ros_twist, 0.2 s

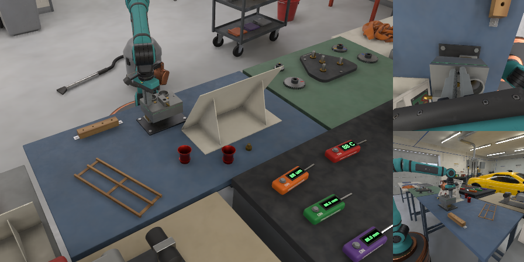R 562 -1 130, 0 -1 -100, -76 -65 1, 8. Base. Camera 1912 -6 1030, -77 12 -62, 16 99 0

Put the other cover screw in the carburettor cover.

twist: {linear: {x: 0.004, y: -0.003, z: -0.002}, angular: {x: 0.03, y: -0.03, z: -2.05}}
gripper: {position: 0.000}
cmd_vel: {linear: {x: 0.000, y: 0.000}, angular: {z: 0.00}}
